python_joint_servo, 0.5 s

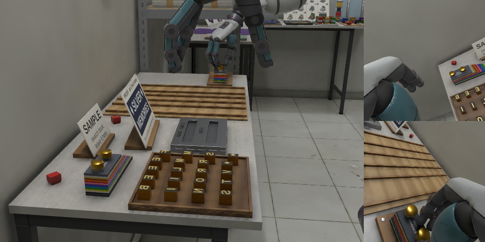R joints 81 87 -67 101 107 -44 -38, 632 -526 84, 2 0 -100, 76 65 2, 27, tips 21 34 153, 34 82 154, 9 82 155. L joints 60 95 -24 127 72 -70 50, 580 468 291, 0 0 -100, -98 -20 0, 119, tips 22 14 152, 30 -130 154, 6 -130 154. Torso joints 444. Base. Camera 545 1114 415, 14 -93 -34, -99 -15 0
right.servo_j([1.406, 1.517, -1.169, 1.763, 1.875, -0.776, -0.655])
right.gripper.move(0.027)
right.move_thumb(0.021, 0.034, 0.153)
right.move_index(0.034, 0.082, 0.154)
right.move_middle(0.009, 0.082, 0.155)
left.servo_j([1.056, 1.659, -0.420, 2.216, 1.256, -1.224, 0.873])
left.gripper.move(0.119)
left.move_thumb(0.022, 0.014, 0.152)
left.move_index(0.030, -0.130, 0.154)
left.move_middle(0.006, -0.130, 0.154)
torso.move(0.444)
base.move(0.000, 0.000, 0.000)

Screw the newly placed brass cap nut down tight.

right.servo_j([1.405, 1.511, -1.166, 1.747, 1.909, -0.793, -0.704])
right.gripper.move(0.018)
right.move_thumb(0.022, 0.039, 0.153)
right.move_index(0.034, 0.078, 0.154)
right.move_middle(0.009, 0.076, 0.155)
left.servo_j([1.056, 1.657, -0.419, 2.215, 1.256, -1.226, 0.872])
